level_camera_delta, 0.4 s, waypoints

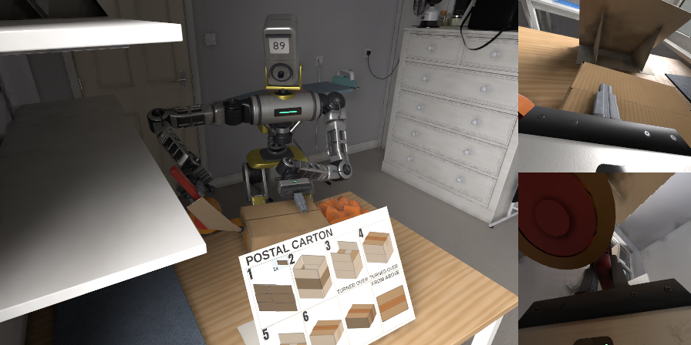R -198 501 867, 24 0 -97, 82 -53 21, 22. L 138 615 968, 23 32 -92, -97 -4 -26, 0. Base. Camera 1495, -1 44 90, 100 2 0

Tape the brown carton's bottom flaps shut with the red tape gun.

R518507508500501500478 L501503500501500500500 B500500500
